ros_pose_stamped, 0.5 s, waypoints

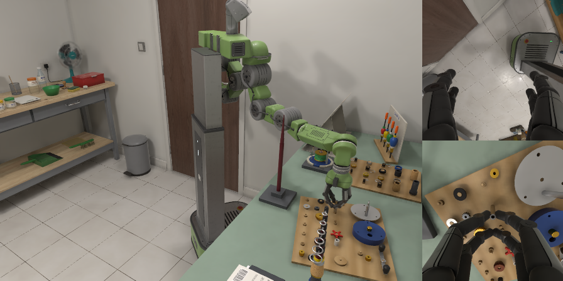R 192 -733 69, 0 0 -100, 55 -83 0, 5, tips 19 -10 147, 18 11 147, -18 6 145, -18 -6 146. L 36 472 124, 0 0 -100, 0 -100 0, 126, tips 18 74 147, 18 -74 147, -18 -74 147, -18 74 147. Base. Camera -566 -1572 820, 26 87 -41, 95 -30 -3
right_pose: {position: {x: 0.1919, y: -0.7328, z: 0.0689}, orientation: {x: -0.957, y: -0.289, z: -0.001, w: 0.001}}
right_gripper: {position: 0.0051}
right_thumb: {thumb_x: 0.0188, thumb_y: -0.0096, thumb_z: 0.1469}
right_index: {index_x: 0.0184, index_y: 0.0115, index_z: 0.1470}
right_middle: {middle_x: -0.0184, middle_y: 0.0058, middle_z: 0.1454}
right_ring: {ring_x: -0.0184, ring_y: -0.0055, ring_z: 0.1455}
left_pose: {position: {x: 0.0364, y: 0.4716, z: 0.1238}, orientation: {x: -1.000, y: 0.000, z: 0.001, w: 0.000}}
left_gripper: {position: 0.1261}
left_thumb: {thumb_x: 0.0184, thumb_y: 0.0740, thumb_z: 0.1466}
left_index: {index_x: 0.0184, index_y: -0.0741, index_z: 0.1465}
left_middle: {middle_x: -0.0184, middle_y: -0.0741, middle_z: 0.1465}
left_ring: {ring_x: -0.0184, ring_y: 0.0741, ring_z: 0.1465}
base: {forward: 0.0000, left: 0.0000, turn_left: 0.000}

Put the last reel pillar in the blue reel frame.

right_pose: {position: {x: 0.2066, y: -0.7091, z: 0.1402}, orientation: {x: -0.886, y: -0.463, z: 0.000, w: 0.000}}
right_gripper: {position: 0.0000}
right_thumb: {thumb_x: 0.0188, thumb_y: 0.0006, thumb_z: 0.1426}
right_index: {index_x: 0.0184, index_y: -0.0036, index_z: 0.1406}
right_middle: {middle_x: -0.0184, middle_y: -0.0051, middle_z: 0.1402}
right_ring: {ring_x: -0.0184, ring_y: 0.0054, ring_z: 0.1402}
left_pose: {position: {x: 0.0363, y: 0.4715, z: 0.1239}, orientation: {x: -1.000, y: 0.000, z: 0.001, w: 0.000}}
base: {forward: -0.0001, left: 0.0000, turn_left: 0.000}
